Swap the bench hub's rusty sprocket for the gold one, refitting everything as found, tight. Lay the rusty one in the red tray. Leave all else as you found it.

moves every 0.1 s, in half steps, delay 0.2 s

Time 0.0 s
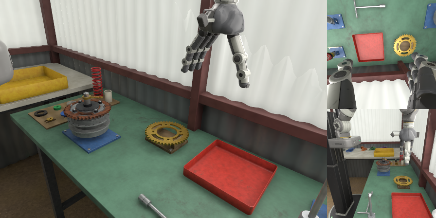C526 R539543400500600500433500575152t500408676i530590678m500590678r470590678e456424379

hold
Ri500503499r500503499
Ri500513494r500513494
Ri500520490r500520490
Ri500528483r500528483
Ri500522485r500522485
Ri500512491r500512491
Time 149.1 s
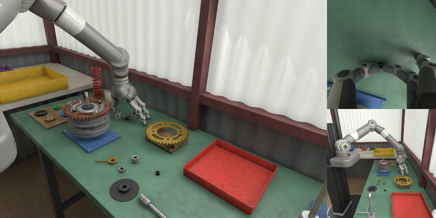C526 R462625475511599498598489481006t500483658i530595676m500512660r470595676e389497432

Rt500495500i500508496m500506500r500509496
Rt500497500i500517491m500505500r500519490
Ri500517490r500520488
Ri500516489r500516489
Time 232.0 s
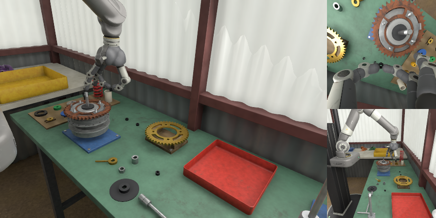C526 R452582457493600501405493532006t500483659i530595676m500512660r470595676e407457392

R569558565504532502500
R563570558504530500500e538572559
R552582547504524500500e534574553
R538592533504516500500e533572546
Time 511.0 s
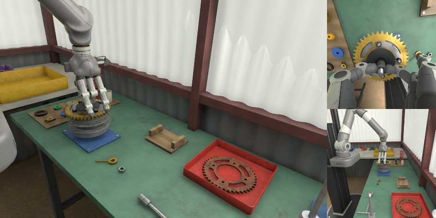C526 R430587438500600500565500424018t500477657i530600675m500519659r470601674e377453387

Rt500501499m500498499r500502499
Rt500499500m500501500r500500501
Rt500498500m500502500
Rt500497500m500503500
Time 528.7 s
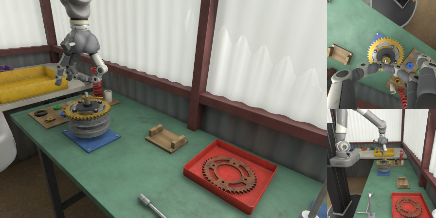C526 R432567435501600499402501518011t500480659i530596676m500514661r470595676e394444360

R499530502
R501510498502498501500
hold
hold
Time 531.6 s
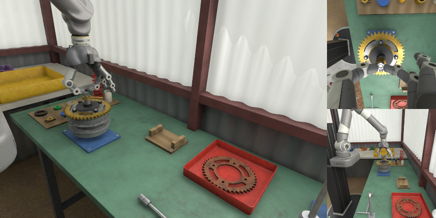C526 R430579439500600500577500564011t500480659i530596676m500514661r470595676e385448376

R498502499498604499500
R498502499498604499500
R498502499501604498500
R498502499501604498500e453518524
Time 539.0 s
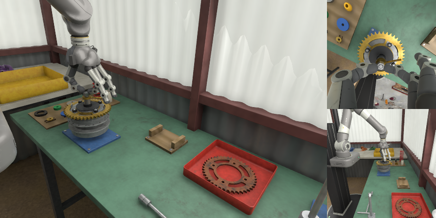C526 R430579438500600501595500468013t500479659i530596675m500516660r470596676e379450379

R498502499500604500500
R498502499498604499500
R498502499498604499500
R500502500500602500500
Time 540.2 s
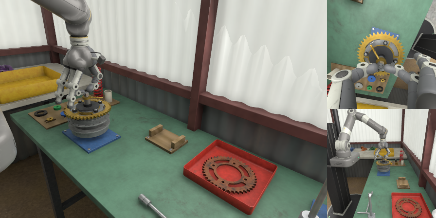C526 R430579438500600500452500412013t500480659i530595676m500516661r470595676e352466396

R500502500498490499500t500497500m500502500
R501500498498454499500t500496500m500504500
R503500499500416500500t500496500m500504500
R503500499502398501500t500498500i500511494m500504500r500511494
R502500501500396500500i500519489r500517491
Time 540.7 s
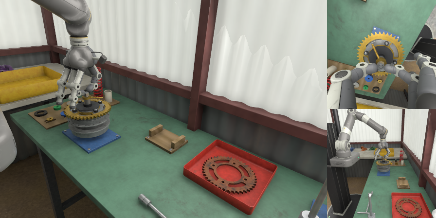C526 R430580438500600499466500406017t500478659i530595676m500518661r470595676e354464395

R502498501500396500500t500501500i500520488m500501500r500517490
R502498501500396500500i500518488r500516489
R502500501500398500500i500511492r500514490
R500500500500398500500t500501499i500507494
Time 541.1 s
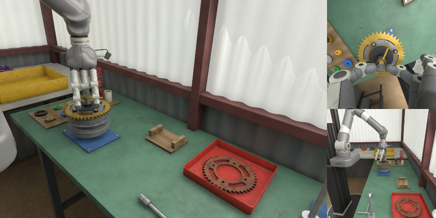C526 R430580438500600500544500410022t500476658i530612667m500521661r470610668e368454386

R499500502500398500500r500506495
R502498501500396500500i500503498
R502498501500396500500
R499500502499398502500
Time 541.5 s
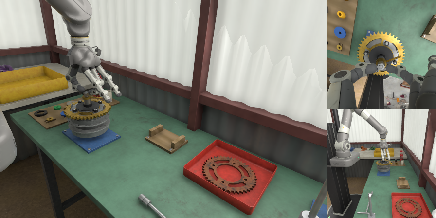C526 R430580438500600500595500469021t500477658i530623658m500521661r470623658e379450380

R499500502499398502500
R499500502500398500500e514498493
R498500499500396500500
R498500499500396500500
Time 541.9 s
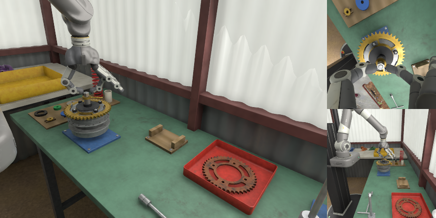C526 R430580439500600500588500547021t500477658i530625657m500521661r470624657e386448377

R500500500500398500500
R500500500500398500500
R497500501500398500500
R498500499499400502500
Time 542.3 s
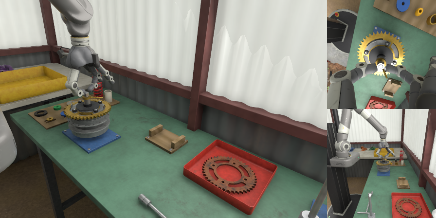C526 R430580439500600500537500593021t500477658i530625657m500521661r470624657e389448375

R500500500499402502500
R500500500500402500500e503498497
R498500499500402500500
R499500497500402500500
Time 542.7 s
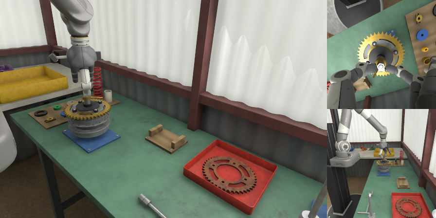C526 R430580439500600500452500588021t500477658i530625657m500521661r470624657e392447373

R501500498500402500500
R501500498500402500500
R498500499500430500500
R500500500500470500500
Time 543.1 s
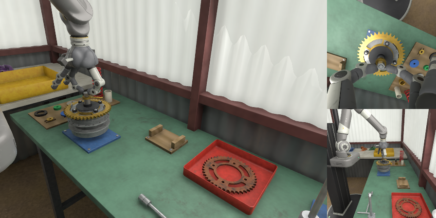C526 R430580439500600500405500530021t500477658i530625657m500521661r470624657e393447372

hold
R500500500500500500500
Rm500498499
Rt500504500m500494499
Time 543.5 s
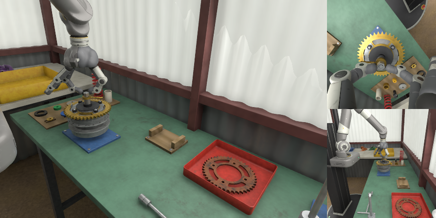C526 R430580438500600500400500498021t500477658i530625657m500521661r470624657e394447372

R500498500500502500500
Rt500504500m500495500
R498500499500502500500t500499500m500495500
R498500499500528500500t500501499i500499501m500497499
R500502500500568500500t500505497i500494505m500492496r500494505
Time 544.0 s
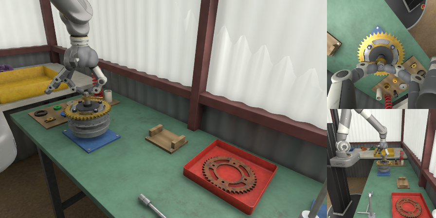C526 R430579438500600500400500499014t500479658i530625657m500516660r470624657e394447372

R502502501500592500500t500509495i500493506m500488493r500493506
R502500501500598500500t500509495i500492506m500487492r500492506e485502509
R502500501500600500500t500511495i500492506m500485492r500492506
R502500501500600500500i500492506r500492506
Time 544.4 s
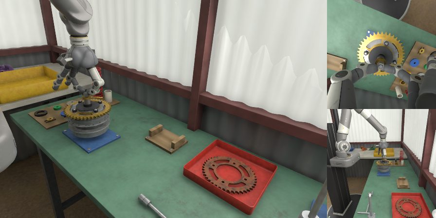C526 R430580439500600500413500550013t500479658i530619662m500516660r470619662e393447372

R502500501500598500500i500492505r500492505
R502502501500598500500i500492505r500492505
R502502501500600500500i500492505r500492505
R502502501500602500500i500492505r500492505
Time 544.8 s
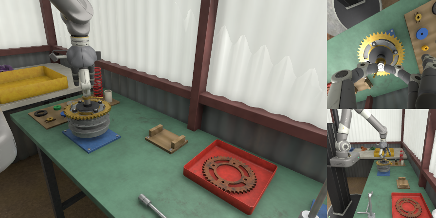C526 R430580439500600500472500596013t500479658i530609669m500516660r470609669e391447374

R501502498501602498500i500492505r500492505e482502508
R501502498501602498500
R501502498500604500500
R501502498500604500500
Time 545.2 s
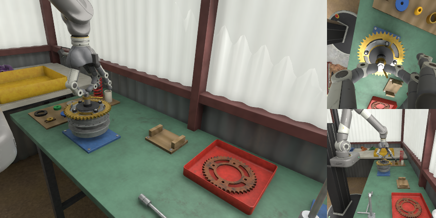C526 R430580439500600500548500588013t500479658i530600674m500516661r470600674e388448375

R501502498500604500500
R501502498500604500500e473506513
R501502498500604500500
R501502498500604500500
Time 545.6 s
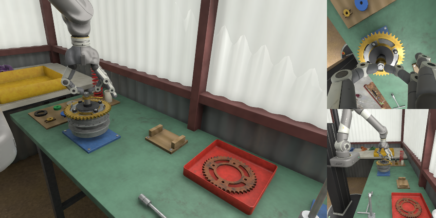C526 R430580439499600500597501526013t500479658i530598675m500516661r470598675e385448377

R499502497500604500500
R498502499498602499500e457514521
R498502499498602499500
R498502499498604499500
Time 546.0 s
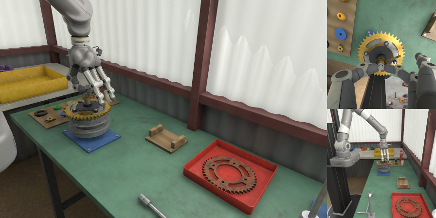C526 R430580438499600501590501457013t500479659i530598675m500516661r470598675e378450380

R498502499500604500500
R498502499501604498500
R498502499498604499500
R498502499498602499500
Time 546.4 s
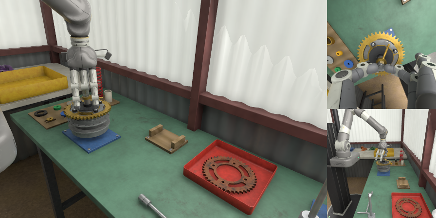C526 R430580438500600500522501402013t500479659i530598675m500516661r470598675e368455386

R498502499500588500500
R500502500500550500500
R500502500
hold
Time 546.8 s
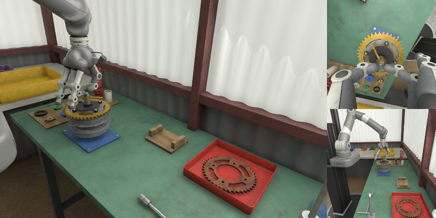C526 R430580438500600500454500411013t500479659i530598675m500516661r470598675e354464394

hold
Rt500506496m500489494
Rt500501499m500497499
R500502500500498500500t500499500m500501500
R500502500500490500500t500497500m500503500
R501502498500454500500t500496500m500504500
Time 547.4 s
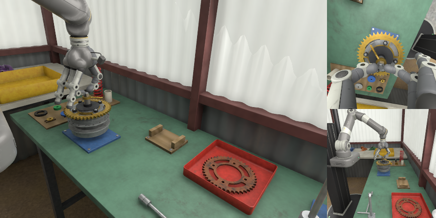C526 R430580438500600500452500412013t500479659i530598675m500516661r470598675e353465395

R503500499500416500500m500504500
R503498499500398500500t500499500i500512493m500503500r500512493
R502498501500396500500i500515491r500519488
R502500501500396500500i500515490r500519487
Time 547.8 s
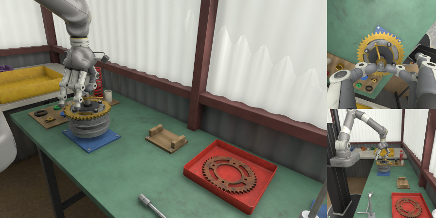C526 R430580438500600500484500401020t500476658i530598675m500519661r470598675e359460391

R502500501500396500500i500513491r500513490
R502498501500398500500i500512490r500509492
R500498500500398500500i500509492r500506495
R499500502500398500500m500500499
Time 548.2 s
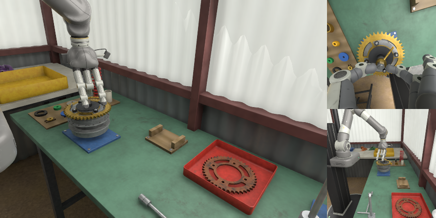C526 R430580438500600500553500415021t500476658i530613666m500521661r470616664e372453383

R501500503499396502500r500502498
R501500503499396502500i500502499r500501499
R500500500500398500500e522494489
R498500499500398500500
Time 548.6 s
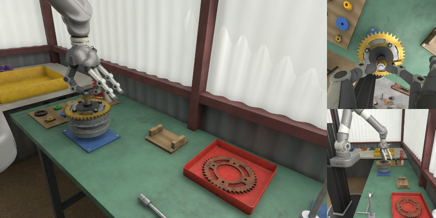C526 R430580438500600500599500489021t500476658i530623657m500521660r470624658e382449379

R497500501500396500500
R501500503500398500500
R500498500499398502500
R498498499499396502500
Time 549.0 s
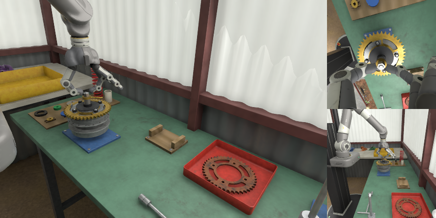C526 R430580439500600500583500556021t500476658i530625657m500521660r470625657e386448376

R497500501500398500500e509498495
R500500500500400500500
R498500499500400500500
R500500500500400500500
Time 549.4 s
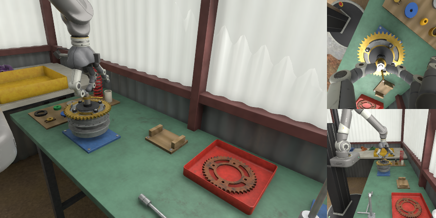C526 R430580439500600500508500600021t500476658i530625657m500521660r470625657e390447374

R498500499500402500500
R498500499500402500500
R501500498500402500500
R501500498500402500500
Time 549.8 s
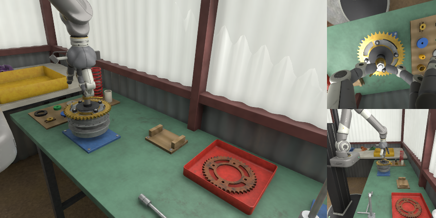C526 R430580439500600500436500577021t500476658i530625657m500521660r470625657e392447373

R499500497500404500500e500502500
R499500497500428500500
R500500500500468500500
R502500501
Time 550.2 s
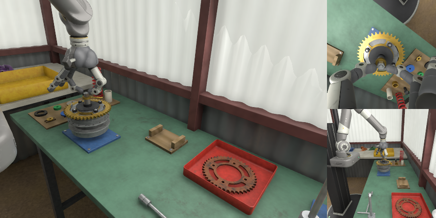C526 R430580438500600500401500512021t500476658i530625657m500521660r470625657e394447372

hold
hold
hold
Rt500506499m500495500
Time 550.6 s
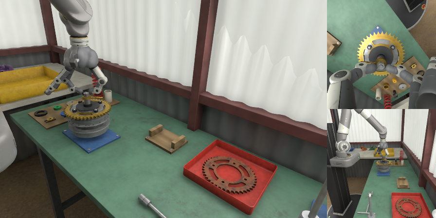C526 R430580438500600500400500497021t500476658i530625657m500521660r470625657e394447372

R500500500500502500500
hold
R500500500500508500500t500499500m500495500
R498500499500542500500t500500499m500498499
R500500500500580500500t500504497i500497503m500493496r500496504
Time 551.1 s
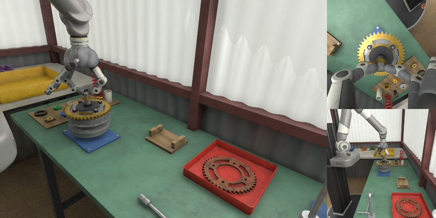C526 R430580439500600500400500498014t500479658i530625657m500517660r470625657e394447372

R502500501500596500500t500508495i500493506m500489493r500493506
R501500503500598500500t500509495i500491508m500487493r500493506
R502500501500598500500t500510495i500492506m500486493r500492506
R502500501500600500500i500492506r500492506
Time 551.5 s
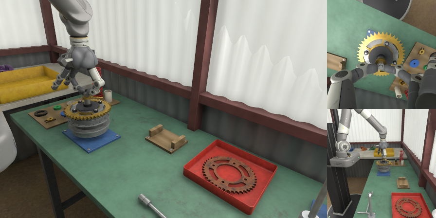C526 R430580439500600500412500548014t500479658i530622659m500516660r470622660e393447372

R502500501500602500500i500493505r500492506
R502500501500602500500i500497502r500492505e485502509
R502500501500602500500r500492505
R502500501500602500500m500485492r500492505
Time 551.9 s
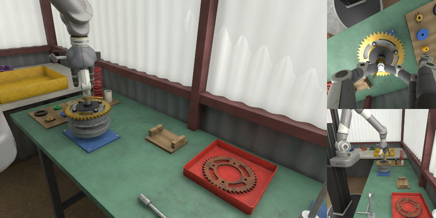C526 R430580439500600500471500596014t500479658i530609670m500516660r470612667e391447374

R503502499502600501500r500492505
R501502498500600500500
R501502498500602500500e478504511
R501502498500602500500
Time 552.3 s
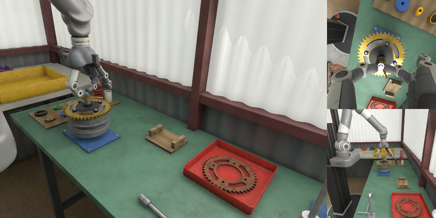C526 R430580439500600500538500592014t500479658i530605672m500516660r470604672e389448375

R501502498501602498500
R501502498500604500500
R501502498500606500500
R501502498498608499500e465510516
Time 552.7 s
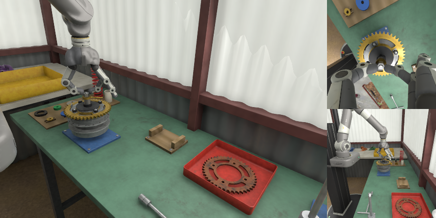C526 R430580439500600500596500529014t500479658i530605672m500516660r470600675e384449377

R499502497498608499500
R499502497500606500500
R499502497500606500500e450518527
R498502499498606499500
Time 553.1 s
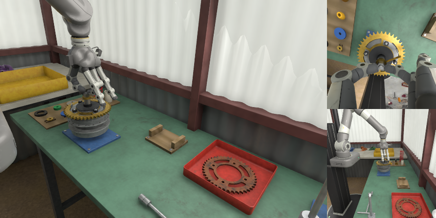C526 R430580438500600500586500448014t500479658i530605672m500516660r470599675e378451380

R498502499498596499500
R498500499500556500500
R500500500500518500500
hold
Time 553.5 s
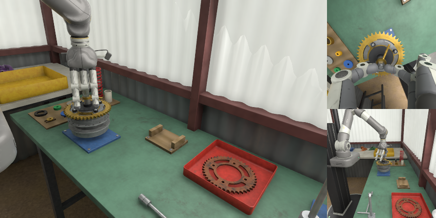C526 R430580438500600500524500403013t500479658i530605672m500516660r470599675e367455387

hold
Rt500506497i500502499m500490495r500499500
Rt500502499i500501500m500497499r500499500
Rt500499500m500501500r500501500
Rt500497500m500502500r500501500
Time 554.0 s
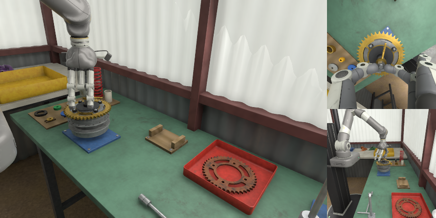C526 R430580438500600500516500401013t500480658i530606672m500516660r470599675e365456387

Rt500496500m500504500
Rt500494500i500506496m500508500r500507496
Ri500512491r500513492
Ri500509494r500518488
Rt500499500i500512490r500516488
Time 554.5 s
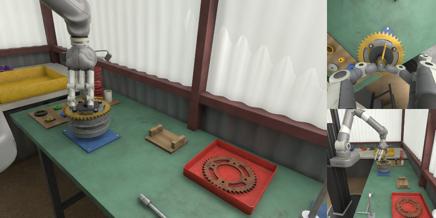C526 R430580438500600500516500401020t500476658i530606672m500520660r470601674e365456388

R500494500t500495500i500510492m500505500r500510492
R501474498t500489502i500510491m500513504r500507494
R501452498t500486509m500520516r500505496
R498430499t500479517
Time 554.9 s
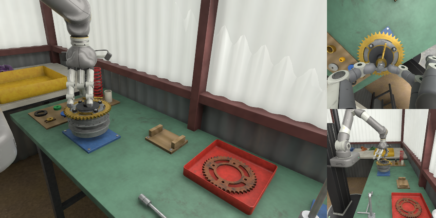C526 R430579438500600500516500401032t500472658i530620661m500527660r470620661e365456387

R499418502t500483515m500514512
R500412500i500501499m500507504
R500410500r500501499
R500412500
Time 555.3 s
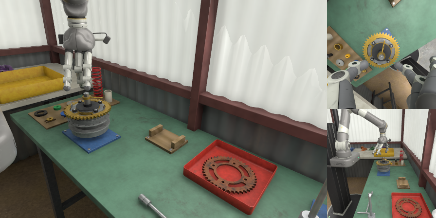C526 R430563438500600500516500401074t500451674i530624657m500548677r470624658e365452378

R500420500t500500499e481500483
R500436500e467510506
R499456502e471512512
R500480500
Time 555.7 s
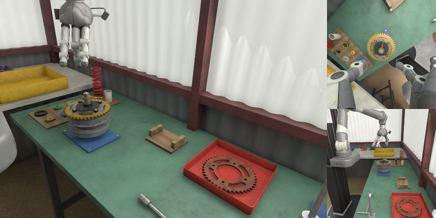C526 R430544438500600501516501401079t500448676i530624657m500550678r470623658e364450370

hold
hold
hold
hold
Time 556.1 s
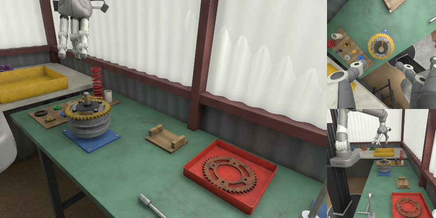C526 R430540438500600500516500401080t500447676i530624657m500550678r470623658e360451371

hold
hold
hold
hold
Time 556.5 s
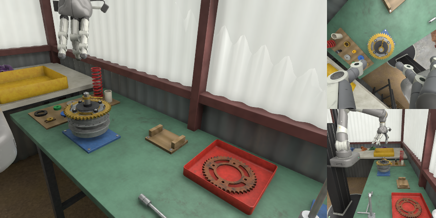C526 R430540438500600500516500401080t500447676i530624657m500550678r470623658e360451371

hold
hold
hold
hold
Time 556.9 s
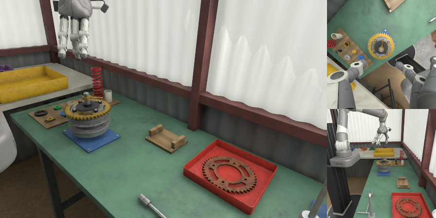C526 R430540438500600500516500401080t500447676i530624657m500550678r470623658e360451371

done
